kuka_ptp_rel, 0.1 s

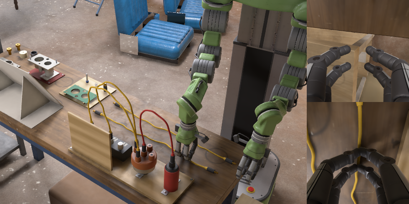R joints -11 31 54 19 49 -132 68, 635 -86 21, 0 1 -100, 99 -15 0, 0, tips 18 -1 145, 18 7 148, -18 4 148, -18 -7 148. L joints -1 16 59 43 46 -122 37, 671 165 56, 33 -8 -94, -93 13 -34, 26, tips 18 21 147, 18 -21 147, -18 -21 146, -18 21 146. Torso joints 585. Base. Camera 1788 330 1192, -72 -35 -60, -45 89 1

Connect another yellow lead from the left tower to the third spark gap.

L: GRIP(26.7)
